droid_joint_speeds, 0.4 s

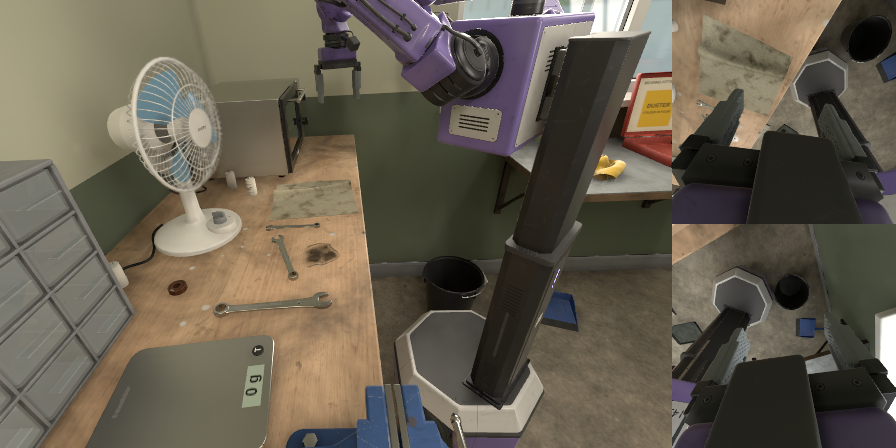R joints 142 47 55 110 -25 -103 49, 444 -199 452, 0 0 -100, 56 -83 0, 94. L joints 146 42 46 114 -27 -92 53, 437 182 422, 0 0 -100, -44 -90 0, 94. Torso joints 815. Base. Camera -264 838 592, 64 -56 -53, -68 -73 -5

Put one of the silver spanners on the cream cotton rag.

[0.01, 0.00, 0.00, 0.01, 0.00, 0.00, 0.00, 0.00, 0.00, 0.00, 0.00, 0.01, 0.00, 0.00, 0.01, 0.00, 0.000, 0.001, 0.000, 0.482]
